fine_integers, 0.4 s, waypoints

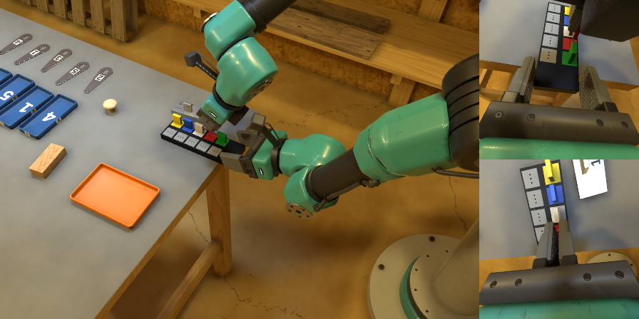R 786 -39 886, 43 -23 -87, -47 -88 0, 5. L 729 11 849, 83 -44 -34, -47 -88 0, 60. Camera 711 621 1545, 1 -64 -77, -100 -1 0
78567,-3865,88562,28447,-7073,7367,501,72857,1125,84863,22939,-5735,16144,5980

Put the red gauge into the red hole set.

78666,-3776,88145,28443,-7075,7364,27,72850,1120,84902,22946,-5741,16124,4799
